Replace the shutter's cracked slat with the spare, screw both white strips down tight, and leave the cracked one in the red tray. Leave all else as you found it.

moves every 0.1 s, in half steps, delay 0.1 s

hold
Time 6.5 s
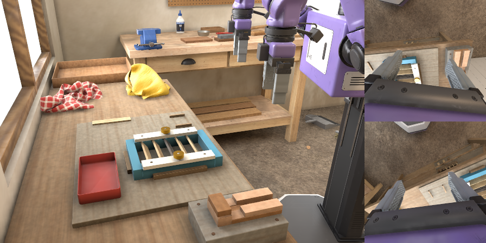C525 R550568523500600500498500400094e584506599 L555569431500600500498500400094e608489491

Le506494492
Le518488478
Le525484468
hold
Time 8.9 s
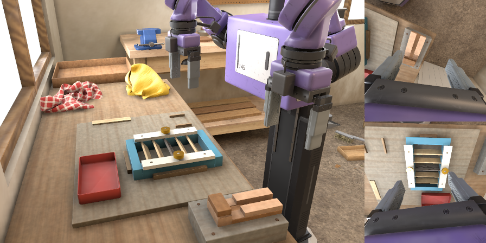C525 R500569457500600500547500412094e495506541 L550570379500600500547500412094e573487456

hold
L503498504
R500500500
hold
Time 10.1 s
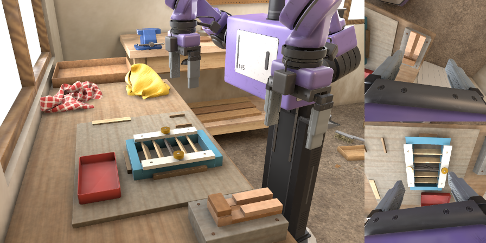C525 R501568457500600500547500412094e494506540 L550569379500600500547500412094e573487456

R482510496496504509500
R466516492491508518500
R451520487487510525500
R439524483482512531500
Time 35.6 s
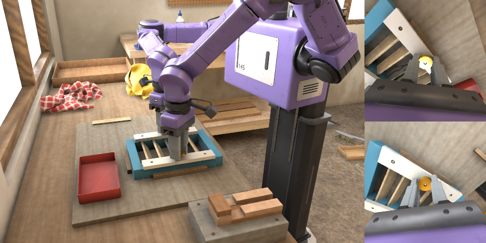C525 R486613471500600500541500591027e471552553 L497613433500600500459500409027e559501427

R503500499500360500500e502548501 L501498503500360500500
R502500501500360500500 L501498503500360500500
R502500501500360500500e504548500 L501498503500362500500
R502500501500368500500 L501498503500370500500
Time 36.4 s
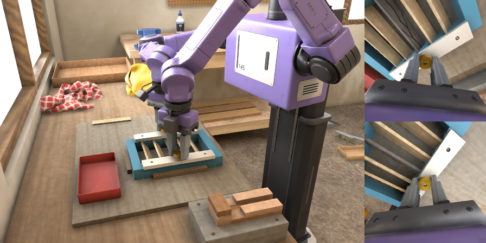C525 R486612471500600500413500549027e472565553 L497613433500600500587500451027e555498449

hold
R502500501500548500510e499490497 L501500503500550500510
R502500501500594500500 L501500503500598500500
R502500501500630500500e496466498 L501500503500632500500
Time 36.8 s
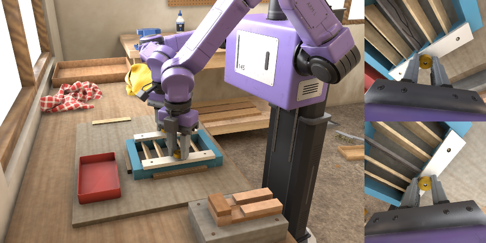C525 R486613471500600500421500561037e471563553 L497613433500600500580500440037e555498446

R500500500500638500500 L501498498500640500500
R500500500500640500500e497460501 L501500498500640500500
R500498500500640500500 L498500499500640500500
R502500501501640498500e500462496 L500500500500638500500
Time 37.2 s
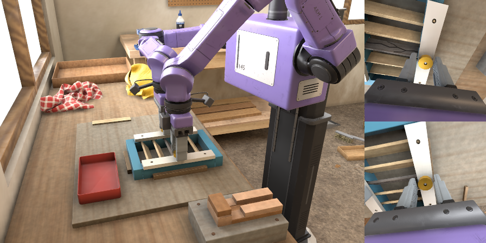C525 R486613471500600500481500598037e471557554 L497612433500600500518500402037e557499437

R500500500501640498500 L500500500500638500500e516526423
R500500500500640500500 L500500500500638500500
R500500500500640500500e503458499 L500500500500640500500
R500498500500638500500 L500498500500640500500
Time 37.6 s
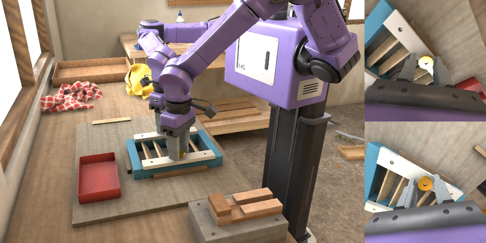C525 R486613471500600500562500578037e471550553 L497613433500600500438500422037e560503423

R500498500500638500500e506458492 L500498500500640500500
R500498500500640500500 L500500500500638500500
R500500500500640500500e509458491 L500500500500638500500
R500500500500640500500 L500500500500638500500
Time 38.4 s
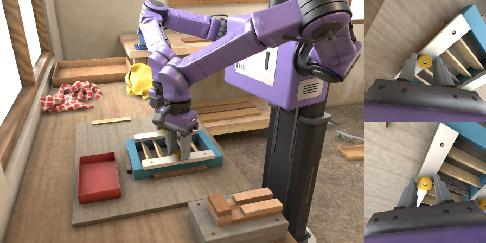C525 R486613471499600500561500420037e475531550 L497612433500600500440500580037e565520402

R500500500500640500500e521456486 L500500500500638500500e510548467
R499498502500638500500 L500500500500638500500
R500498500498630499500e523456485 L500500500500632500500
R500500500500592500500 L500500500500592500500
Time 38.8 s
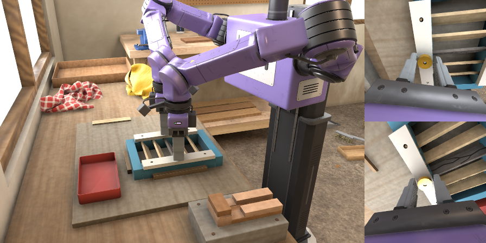C525 R486613471500600500490500401037e478525548 L497612433500600500510500599037e567526398

R500500500500540500483 L502502501500538500483
R500500500500466500500e492514507 L500502500500466500500
R499500502500408500500 L499500502500410500500
R499500502500374500500e472550520 L499500502500374500500e495464520
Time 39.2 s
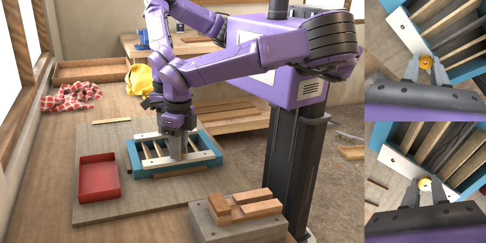C525 R486613471500600500465500406027e479523547 L497612433500600500535500594027e567527397

R500500500500362500500 L499500502500362500493
R500500500500360500500e475554519 L499500502500360500500
R500500500500360500500 L499500502500360500500
R500500500501360498500e482552513 L501500503500360500500
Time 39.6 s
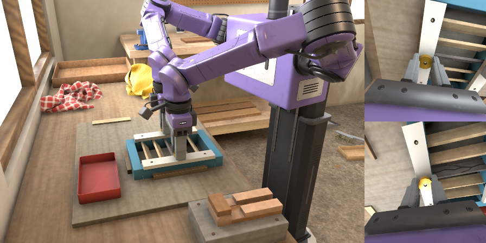C525 R486613471499600500536500407027e476530549 L497612433500600500465500594027e566522401

R500500500501360498500 L501500503500360500500
R501500498500360500500e486552511 L501500503500360500500
R501500498500360500500 L501500503500360500500
R501500498500360500500e489550508 L499500502500360500500e487458552
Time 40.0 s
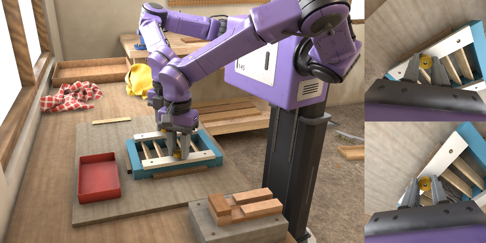C525 R486613471500600500594501466027e473538551 L497612433500600500406500535027e564513408

R501500498500360500500 L499500502500360500500
R501500498500360500500e494546504 L499500502500360500500
R501500498500360500500e495546506 L499500502500360500500
R503500499501360498500 L501500503500360500500
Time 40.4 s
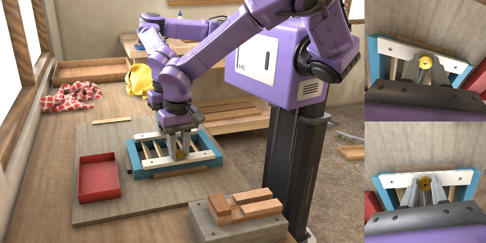C525 R486612471499600500587500549027e471546553 L497612433500600500412500452027e562506418

R503500499501360498500e496546503 L501500503500360500500
R503500499501360498500 L501500503500360500500
R503500499501360498500e501548498 L501500503500360500500
R503500499500360500500 L501500503500360500500
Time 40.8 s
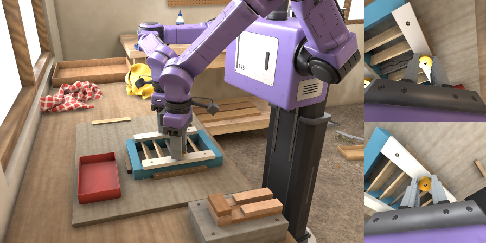C525 R486612471500600500520500598027e471554553 L497612433500600500480500402027e559500430

R503500499500360500500e504546497 L501500503500360500500
R502500501500360500500 L501500503500360500500
R502500501500368500500e505544498 L499500502500368500500
R502500501500408500500 L499500502500408500500
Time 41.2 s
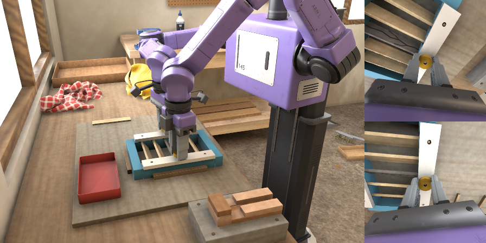C525 R486612471500600500439500579027e471561553 L497612433500600500561500421027e556498443

R502500501500452500500
hold
hold
hold
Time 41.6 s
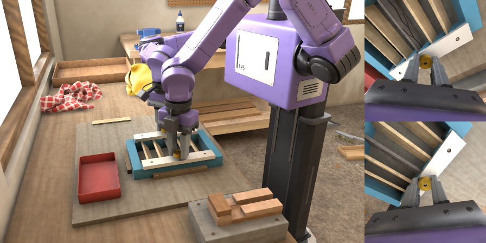C525 R486612471500600500412500548027e472565553 L497612433500600500587500452027e555498449

R502500501500548500510e498486499 L501500503500548500510
R502500501500596500500 L501500503500596500500
R500498500500632500500e496462500 L501500503501632498500
R500498500500638500500 L501500498500640500500e516508423
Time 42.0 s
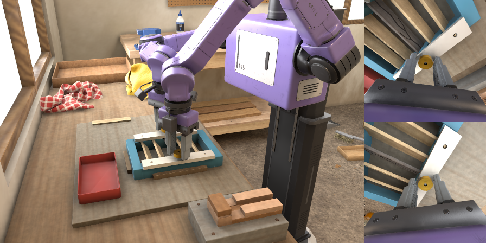C525 R486613471500600500426500568037e471563553 L497612433500600500574500432037e555498446

R500500500500640500500 L501500498500640500500
R500500500500640500500e497454501 L499500497500638500500
R500500500500640500500 L500500500500638500500
R502500501500640500500e501458498 L500500500500638500500
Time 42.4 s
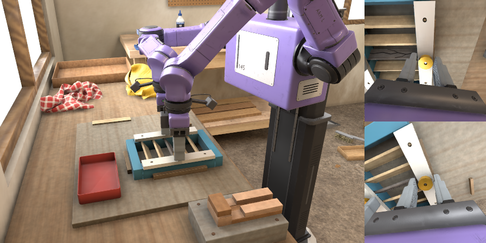C525 R486612471499600500503500600037e471555553 L497612433500600500497500400037e558500432

R500500500500640500500 L500500500500640500500
R500498500500640500500e503462499 L500500500500640500500
R500498500500640500500 L500498500500640500500
R500500500498640499500e505458498 L500500500500638500500
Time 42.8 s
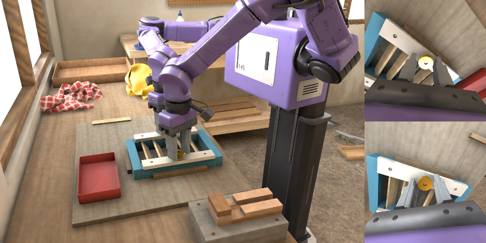C525 R486612471499600500577500563037e471548553 L497612433500600500422500437037e561505420

R500500500500640500500e507458495 L500500500500638500500
R500500500500638500500 L500500500500638500500
R500498500500638500500e511456492 L500500500502640501500
R500498500500640500500 L500500500502640501500
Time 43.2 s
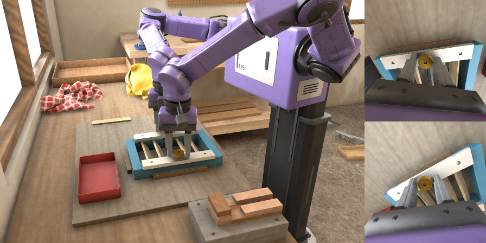C525 R486612471500600500599501483037e473540552 L497612433501600500402501517037e563512410

R502500501498640499500e513456491 L500500500502638501500e512550454
R500500500498640499500 L500500500499638502500
R499500502500640500500e517456488 L500500500499638502500
R499498502500640500500 L500500500500640500500
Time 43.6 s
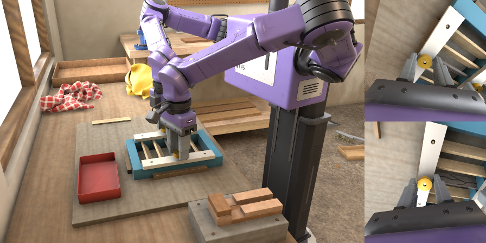C525 R486612471500600500552500414037e475531550 L497612433500600500448500586037e565520402

R502500501500640500500e524454483 L500500500500640500500e507548472
R500500500500632500500 L500500500500632500500
R500500500500592500500 L500500500500592500500
R500498500500538500483 L500500500500538500483
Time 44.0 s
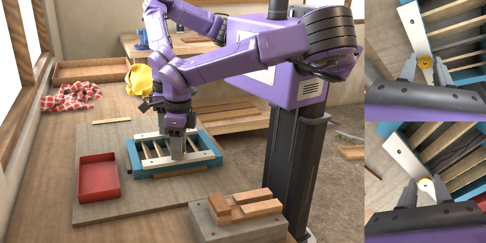C525 R486613471500600500470500405037e479523547 L497612433500600500530500595037e567528397

R500500500500466500500e488518510 L500500500500466500500
R499500502500408500500 L500500500500408500500
R499500502500374500500e471552521 L501500503500374500500e495464520
R500500500500360500493 L501500503500362500500
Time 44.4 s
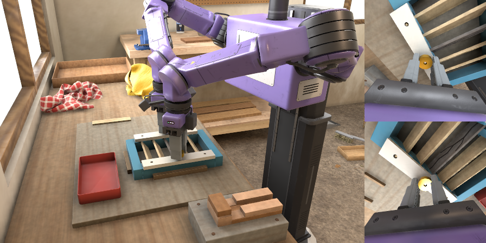C525 R486612471500600500473500404027e479523547 L497612433500600500527500596027e567528397

R500500500500360500500e475554519 L501500503500360500500
R500500500500360500500 L501500503500360500500
R500500500501360498500e481550515 L501500503500360500500
R500500500501360498500e484552510 L501500503500360500500
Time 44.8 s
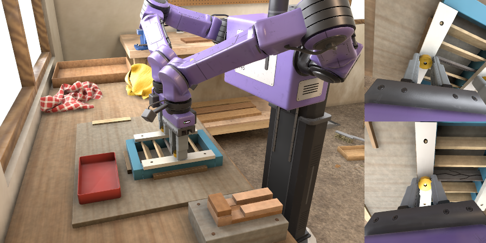C525 R486612471499600500555500416027e475532550 L497612433500600500445500584027e566520402

R500500500500360500500 L501500503500360500500
R500500500500360500500e488548510 L501500503500360500500e490456547
R501500498500360500500 L501498503500360500500
R501500498500360500500e492548507 L501498503500360500500
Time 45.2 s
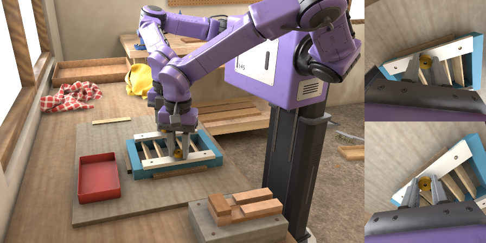C525 R486612471499600500599501487027e472540552 L497612433500600500401500513027e564512410

R500498500500360500500 L499498502500360500500
R502498501500360500500e495546506 L499498502500360500500
R502498501500360500500e496546503 L499498502500360500500
R502500501500360500500 L499498502500362500500
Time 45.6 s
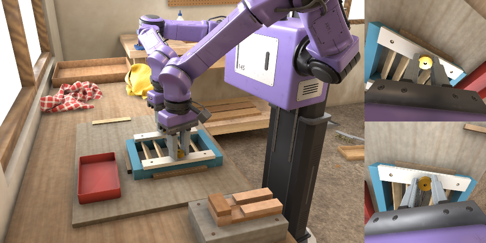C525 R486612471499600500575500566027e471548553 L497612433500600500425500434027e561504421

R502500501501360498500e499546502 L499498502500362500500
R502500501501360498500 L500498500500362500500
R503500499500360500500e502548501 L502498501500360500500
R502498501498360499500 L502498501500360500500
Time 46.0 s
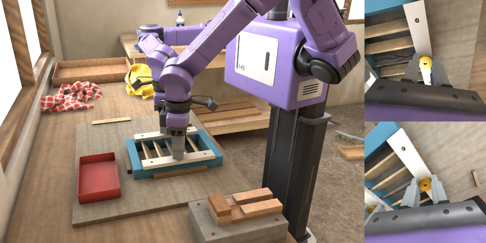C525 R486612471500600501499499600027e471556553 L497612433500600500501500400027e558500433

R502498501500362500500e504546500 L502498501500360500500
R502498501500368500500 L500498500500370500500
R502492501500408500500 L500492500500410500500
R502486501500452500500 L500484500500454500500
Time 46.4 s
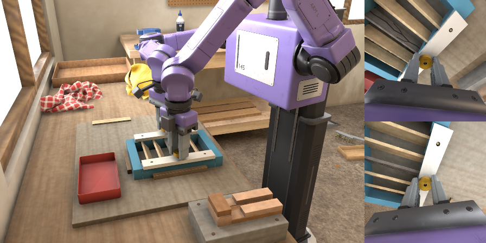C525 R486612471500600500419500558027e472564553 L497612433500600500581500441027e555498447

R502486501
L502492501
hold
hold
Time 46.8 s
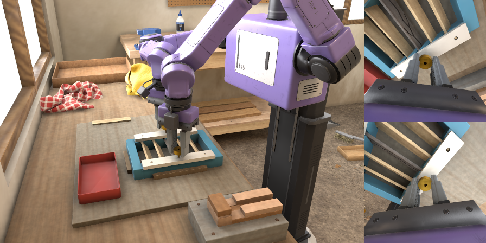C525 R486610471499600500412500548027e472564553 L497610433500600500588500452027e556497448

hold
R500484500 L500484500
R498472504500504500500e498484499 L502472496500504500500
R486472520500520500500e496482518 L514472480500520500500
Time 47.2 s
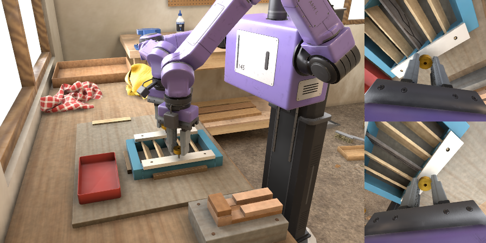C525 R486609471500600500412500548027e471563553 L497609433500600500587500451027e556497449

R472484542500542500500e494484544 L531484460500540500500
R449492571500570500500e494480575 L551494429500570500500e544486421
R435500590501590498500e496478597 L564500407500590500500e557490399
R430514595501596498500e504486600 L571516403500596500500e555502394
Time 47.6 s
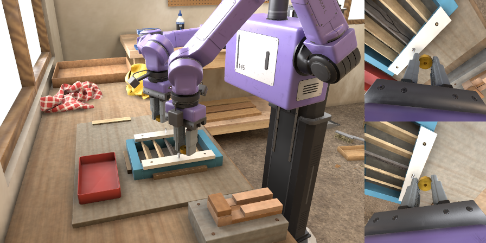C525 R478606481500600499436500576027e470559565 L505606423499600500564501423027e565493437

R440534584501586498500e508500587 L563536413498586499500e541514409
R458560557502558501500e509518558 L544560444498558499500
R478578531502530501500e508534529 L521576470498530499500
R490574511 L507574490
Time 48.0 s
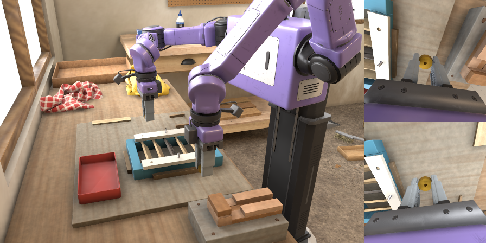C525 R470615493500600500471500596027e471561576 L514615411500600500529500404027e568497424

R496560503 L502562496
R500538500 L501538498
R503520499 L500520500500500500500
R503508499 L500508500
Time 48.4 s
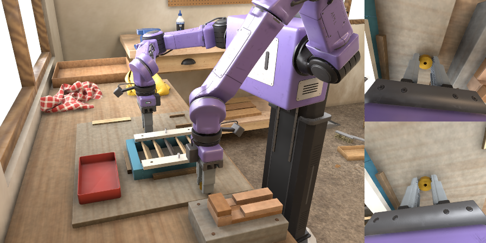C525 R469623493500600500472500596027e472565577 L514623411500600500528500404027e564501422

R500502500500500500521 L499504502500500500521
hold
hold
hold
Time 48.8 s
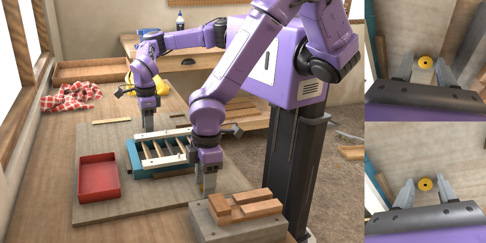C525 R470624493500600500472500596048e472565577 L514624411500600500528500404048e563502422

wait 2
R502478501 L500476500
R503450499 L499448502
R511416487e493460487 L491416513
R523402471500502500508e491454473 L480400530500500500508
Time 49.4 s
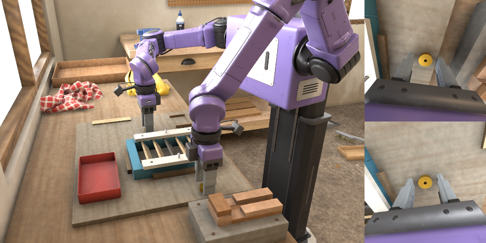C525 R470620493500600500472500596048e472563577 L513620411500600500528500404048e565500423

R545418442e489456441 L459418560
R563450415e491464411 L439450586
R572482400e496480397 L427482602
R569502403e503494401 L428502598
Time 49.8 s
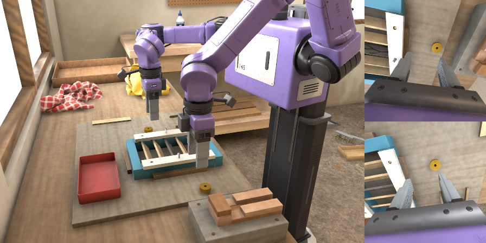C525 R477606484500600500473500596056e470556568 L507606420500600500528500404056e568494430

R549526433e505512431 L449526571
R529546465e505530462 L474546538
R510556489 L493558514
R504554497 L498554504
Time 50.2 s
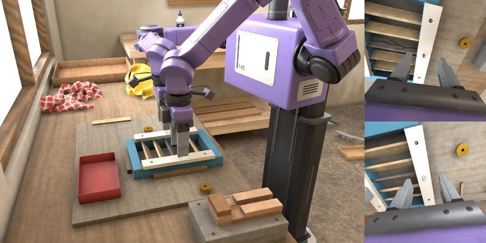C525 R486609471500600501473499596056e471556553 L497609433501600500528500404056e559497437

R500536500 L500536500
L501516498
hold
R500500500500500500466 L500500500500502500466
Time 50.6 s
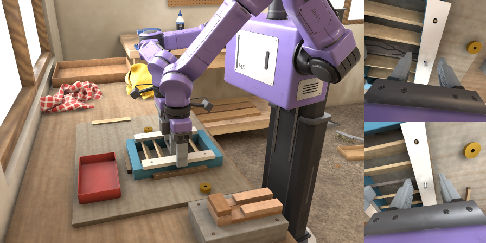C525 R486616471500600500473500596056e471561553 L497616433500600500528500404056e555500437

L500500500
hold
hold
hold
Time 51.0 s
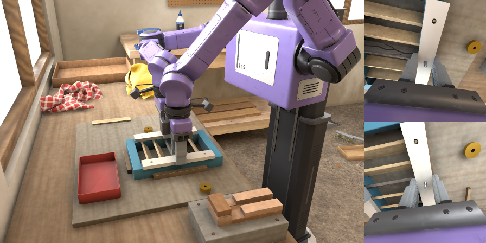C525 R487616471500600500473500596033e471561553 L497616433500600500527500404032e555500436

hold
R499486502 L500486500
R499472502 L500472500
R500456500 L500456500
R502450501 L502450501
R502454501e499478497 L502454501
